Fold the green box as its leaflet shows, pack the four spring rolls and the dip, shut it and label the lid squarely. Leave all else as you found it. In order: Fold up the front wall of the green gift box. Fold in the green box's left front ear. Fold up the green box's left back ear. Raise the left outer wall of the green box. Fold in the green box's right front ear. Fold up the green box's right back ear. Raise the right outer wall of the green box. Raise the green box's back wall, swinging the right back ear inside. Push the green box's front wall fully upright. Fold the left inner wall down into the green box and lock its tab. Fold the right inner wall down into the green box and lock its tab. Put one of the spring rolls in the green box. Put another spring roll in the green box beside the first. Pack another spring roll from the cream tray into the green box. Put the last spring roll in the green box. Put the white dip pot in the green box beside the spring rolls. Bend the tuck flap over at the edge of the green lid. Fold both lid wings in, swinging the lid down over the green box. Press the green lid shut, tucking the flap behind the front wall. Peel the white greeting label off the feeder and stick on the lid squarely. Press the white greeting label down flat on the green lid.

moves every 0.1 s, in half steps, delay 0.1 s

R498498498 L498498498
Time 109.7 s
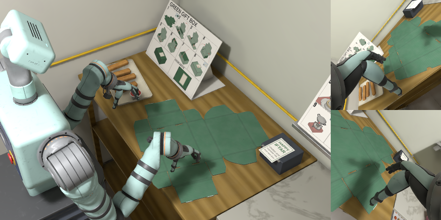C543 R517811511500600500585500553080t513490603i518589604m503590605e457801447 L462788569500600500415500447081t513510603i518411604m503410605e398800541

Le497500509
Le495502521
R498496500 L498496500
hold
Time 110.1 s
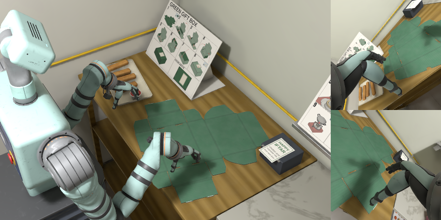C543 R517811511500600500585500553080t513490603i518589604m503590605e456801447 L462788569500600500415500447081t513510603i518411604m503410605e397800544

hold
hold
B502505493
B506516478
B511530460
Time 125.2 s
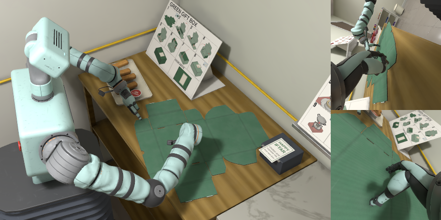C543 R522839558501600503507496600080t513488602i518589604m503590605e489797469 L468836604539592502446521582000t527434579i524408601m504466554e375776644

Rm502493503
hold
hold
hold
Rt500507502
hold
R498528498494498503500m502492502
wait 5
Rt500507501
hold
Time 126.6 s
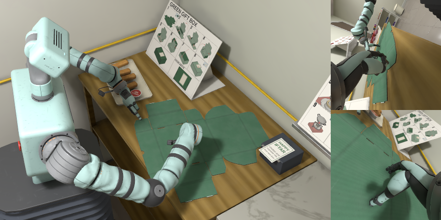C543 R522839559501600503507496600080t513488602i518589604m503590605e489797470 L468836604539592502446521582000t527434579i524408601m504466554e375776644

Rt499507501
Rt499506501
Rm503492503
hold
hold
hold
hold
hold
Rt498506501
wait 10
Rt497506501
hold
hold
Rm502491503
hold
hold
hold
hold
hold
Rm503491503
hold
hold
hold
hold
Rm503491502
hold
hold
hold
hold
L487498458500494500500e489512494
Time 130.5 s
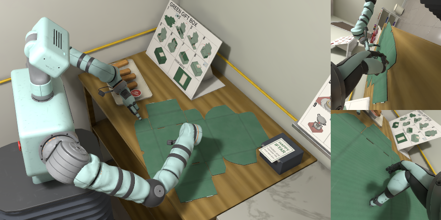C543 R522839559501600504508496600080t513488602i518589604m503590605e489797470 L468836604539592502446521582000t527434579i524408601m504466554e375776644

L474496415500486500500e469550473
L480494400500482498500e460594444
Rt497506501 L490496400499482496500e466618418
L502502400499482496500e482620402
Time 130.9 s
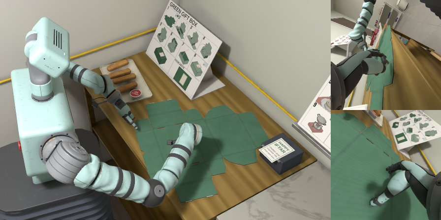C543 R522839559501600504508496600080t513488602i518589604m503590605e489797470 L463835584540592506438522575000t527434579i524408601m504466554e369793633

Rm503492503 L510506401497482496500e494612390
L512506401495484495500
L512506399495484495500
L512506399497484496500
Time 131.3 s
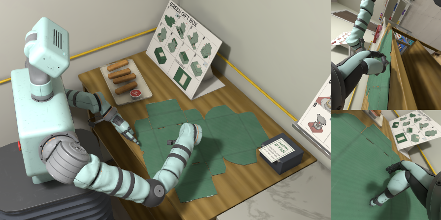C543 R522839559501600504508496600080t513489602i518589604m503590605e489797470 L465837562542590509429526565000t527434579i524408601m504466554e368815607

Rt497506500 L512508399497484496500
L512508401495486497500
L513510407495486497500e501516396
L515526433497490496500e509508444
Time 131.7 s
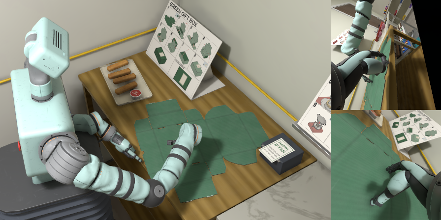C543 R522839558501600504508496600080t513489602i518589604m503591605e489797470 L467839540543589512423530556000t527434579i524408601m504466554e367823580

Rm503490502 L516542461e511506478
Rt497505501 L519546481e513506492
Rt497506501m503489502 L523538492e518504497
L525518502e521504503
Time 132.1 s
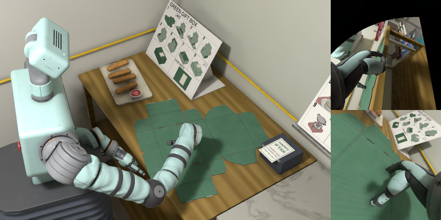C543 R522839558501600504508496600080t513489602i518589604m503590605e489797470 L471848534544589513422531555000t527434579i524408601m504466554e371824576

L524498508e521504507
Rt497507502 L517484507e520504509
Rt497508502 L509474505e516504512
Rm503489502 L507470503e519504517
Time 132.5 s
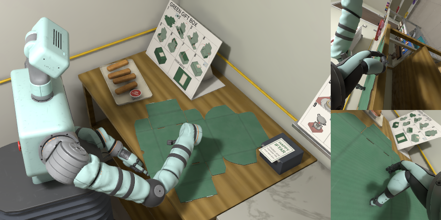C543 R522839559501600504508496600080t513488602i518589604m503590605e489797470 L474845535544589513422531555000t527434579i525409602m504466554e375825578

L511466504i499498500e526504522
L515464506e532502525
L519464507e536502524
L524464510i497496499e537502514
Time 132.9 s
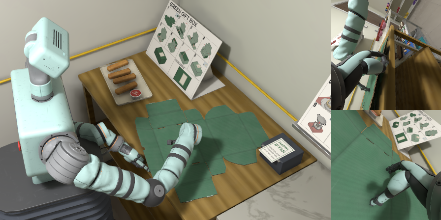C543 R522839559501600503508497600080t513489602i518589604m503590605e489797470 L476838535544589513423531555000t527434579i526411603m504466554e382825583

Rt497508501m503489503 L527466516e532502507
L532472533500496498500i497495498e527500516
Rt497507501 L533480553i496496498e522496533
L523488577e507490554
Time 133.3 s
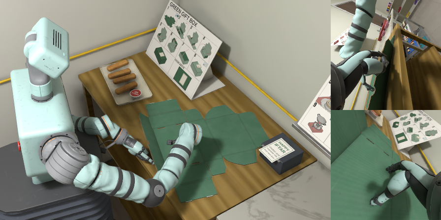C543 R522839558501600503508497600080t512490602i518589604m503591605e489797470 L481833541545588513423531555000t527434579i527408602m504466554e388825588

L509494592498500502500i495497499
Rt497506501 L500494597499502504500
Rm503488503 L496492598501502506500i494498500
L498492598501502506500
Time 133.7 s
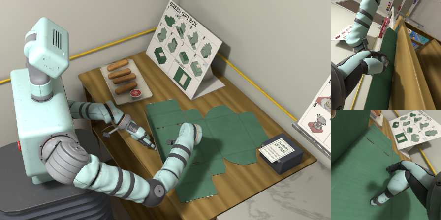C543 R522839558501600503508497600080t512489602i518589604m503590605e489797470 L481831560543590512423529557000t527434579i526406601m504466554e386819605

Rt498506501 L501492595i493499500
L513492589498496502500i494499499
Rm503488502 L525496581499496504500i494499499
L539504565501502506500i495500500
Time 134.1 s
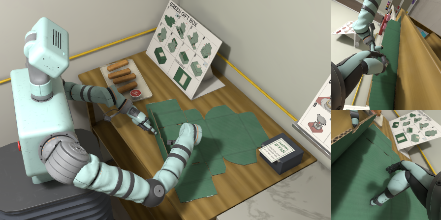C543 R522839558501600503508496600080t512489602i518589604m503590605e489797470 L482830578540591511423527558000t527434579i523405601m504466554e385810621

L547510549505512505500i496501501
L542514536505514507500i497502501
L534514523504510510500
Rt498506501m503488503 L520508513503506506500i498504501
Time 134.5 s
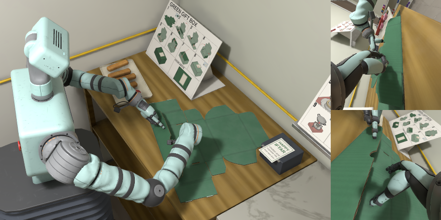C543 R522839559501600503508497600080t513488602i518589604m503590605e489797470 L490832585537592510428522566000t527434579i523404601m504466554e394802630

L505502507
L474490500505506503500i497505502
L442480495507514505500
L425494498507516503500i499505502
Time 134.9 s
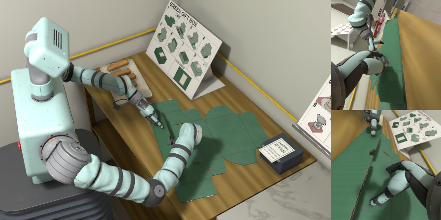C543 R522839559501600504508496600080t513488602i518589604m504590605e489797470 L484830585537592510432519571000t527434579i521407602m504466554e391798634

L423518513505514503500e430468520
L442524544500516502500i501502501
L465520573496518501500i503499500
L480518588494518499500i503498499e481402548
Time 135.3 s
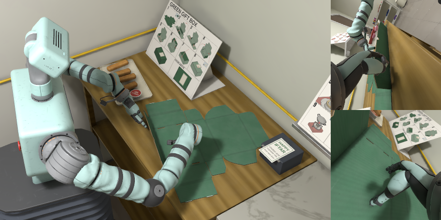C543 R522839559501600504508496600080t513489602i518589604m504590605e489797470 L471834593537593506442518579000t527434579i522410603m504466554e379785641

L486514585493514497500e487426531
L493506556498508498500e494462513
hold
L502500502
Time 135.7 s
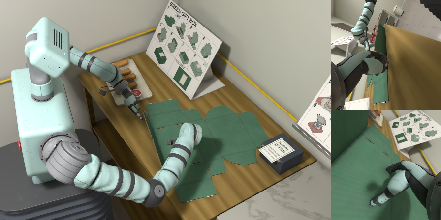C543 R522839559501600504508496600080t513488602i518589604m504589605e489797470 L469836605539592501448521583000t527434579i524408602m504466554e377775645

Rt497506501
Rm503489503
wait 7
Rm502490502
Le492518491
Le480548477
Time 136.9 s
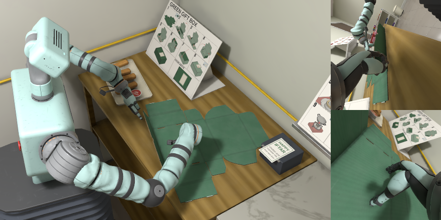C543 R522839559501600504508496600080t513488602i518589604m504589605e489797470 L469836605539592501448521583000t527434579i524408602m504466554e376776644

L502500500e471570462
Le474580452
Le478584443
L504500499500500500500e487584435
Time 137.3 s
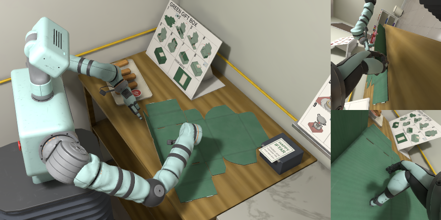C543 R522839559501600504507496600080t512488602i518589604m503589605e489797470 L469836605539592501448521583000t527434579i524408602m504466554e371793634

Le494582428
Rm503491503 Le504576424
L502500502e505552444
Le502520475
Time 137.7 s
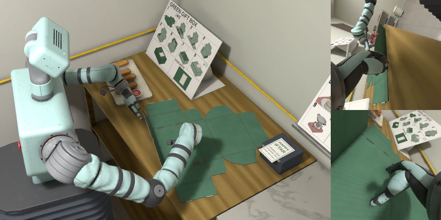C543 R522839559501600504507496600080t512488602i518589604m503589605e489797470 L469836605539592501448522583000t527434579i524408602m504466554e371808620

hold
R497528496 L502500500
Rt498506501
hold
hold
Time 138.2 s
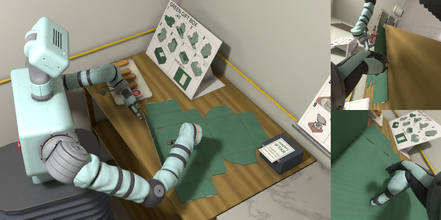C543 R522839559501600504508496600080t512489602i518589604m503590605e489797470 L469836605539592501448521583000t527434579i524408602m504466554e371808619

L530490511494504501500
L560482519488510502500
L573480510489508508500
L572480496491504518500
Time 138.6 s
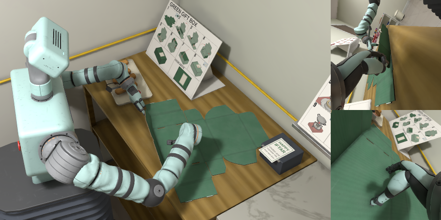C543 R522839559501600503508496600080t512489602i518589604m503590605e489797470 L479833607536593493451525584000t527434579i524409602m504466554e383806625

L567486477492500526500
L556494458492498528500e585488510
Rt499505501 L539502443492500528500e568498497
L522508436494500523500i500498500
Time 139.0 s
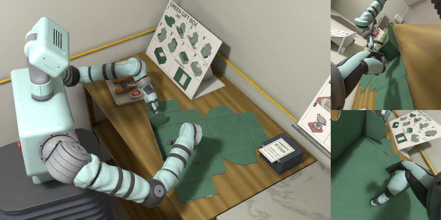C543 R522839559501600504508496600080t513489602i518589604m503590605e489797469 L490832598517598488447520583000t527434579i524409602m504466554e401804627

L504514439496500515500
Rm503491502 L489518445497500507500i500497499
L481520457
L479518469i501498499
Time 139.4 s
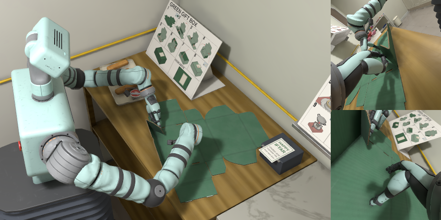C543 R522839559501600503507496600080t513489602i518589604m504589605e489797470 L488836586510598486446518582000t527434579i523407602m504466554e403806624

L487512484
L497504494500500502500i501500500
hold
Rt498506501 L505498505
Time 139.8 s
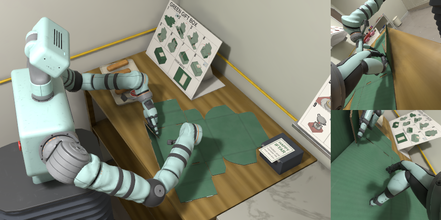C543 R522839559501600503507497600080t513489602i518589604m504589605e489797470 L486837584509599486446517582000t527434579i524406602m504466554e401807624

L519490527
Rm502491503 L533482551i501501500
L525484567500500498500
L512488573501500496500i500501500
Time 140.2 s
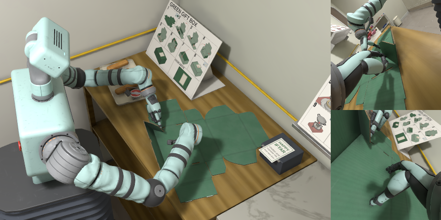C543 R522839559501600503507497600080t513489602i518589604m504590605e489797470 L491835593510598485446518582000t527434579i525407602m504466554e405803627

L511494577505498495500e498486514
L518496574510494496500e508488511
L540494568514490500500e532482509
L561490563517490503500
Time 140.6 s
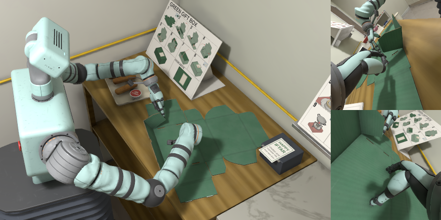C543 R522839559501600503507496600080t513489602i518589604m503590605e489797469 L495833610513599492443514581000t527434579i524408602m504466554e407800630

L573488559519488503500
L574488557519488503500
L572488557519488503500
L567494552519488503500
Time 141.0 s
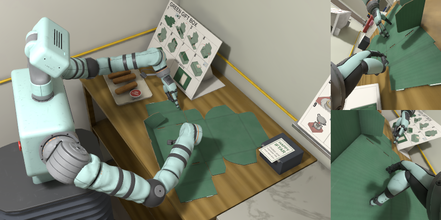C543 R522839559501600503507496600080t513489602i518589604m504590605e489797470 L510831623510599505436502577000t527434579i524408602m504466554e423793629

L552516530519490505500
L530536509517494507500
L514526500511496506500
L506510499
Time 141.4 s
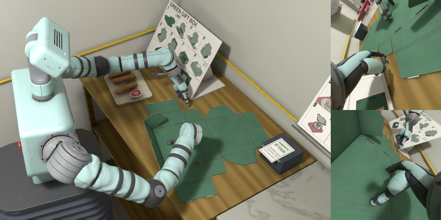C543 R522839559501600504507496600080t513489602i518589604m504590605e489797470 L518836628505598517433491573000t527434579i524408602m504466554e431790626

L502500500502500500500
hold
L502500500
hold
hold
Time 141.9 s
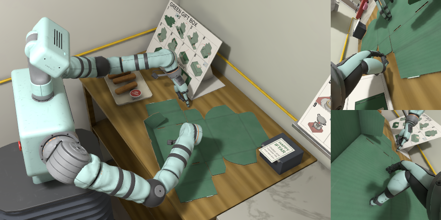C543 R522839559501600503507497600080t513489602i518589604m504590605e489797469 L518836627505598517433490573000t527434579i524408602m504466554e431790626

Rt497506501
hold
Rm502492502
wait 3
L499512496
L499520492
Rm502492503 L500514490
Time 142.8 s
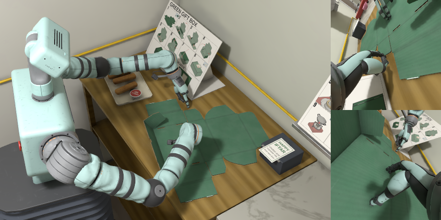C543 R522839559501600503507497600080t513489602i518589604m504590605e489797470 L518838626505598517432491573000t527434579i524408602m504466554e431791625

L504506489
L506506487500500500500
L504508487498502498500i501500500
L503512493489504492500
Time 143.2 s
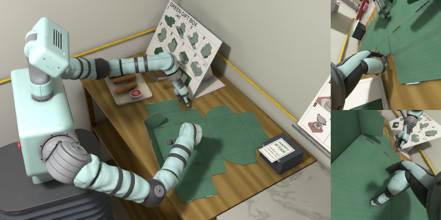C543 R522839559501600503507496600080t512489602i518589604m503590605e489797470 L518838624507599516432493573000t527434579i522412603m504466554e431792625

L502516498481504485500i503497499
L502516500476506480500i504495499
L502514500476506478500i504494498
L502512500474506478500i505493498
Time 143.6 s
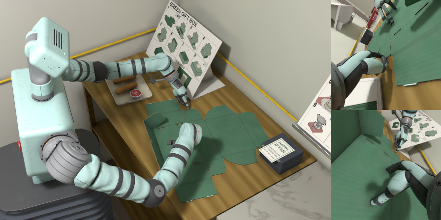C543 R522839559501600504507496600080t512489602i518589604m503589605e489797469 L519841624522598498436516575000t527434579i522415604m504466554e428796623

L504510499474508476500i505490497
Rt498506501 L506510497474508476500i505491498
L505508495476506478500i505491497
L505504493485504484500i505488496
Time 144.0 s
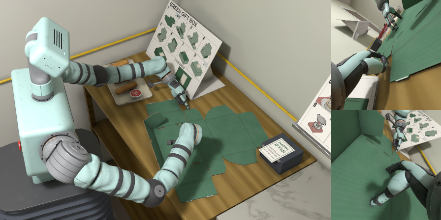C543 R522839559501600504507496600080t513489602i518589604m503589605e489797469 L519843624538590478444541572000t527434579i523416605m504466554e430798620

Li506487495
Li506485494
Li506484494
Li506483493
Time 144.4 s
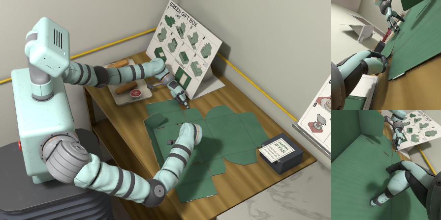C543 R522839559501600504507496600080t513488602i518589604m503589605e489797469 L520843624540588476445544571000t527434579i523416605m504466554e430798619

Li506483493
Rm502493503 Li506482492
Li507482492
Li507481491
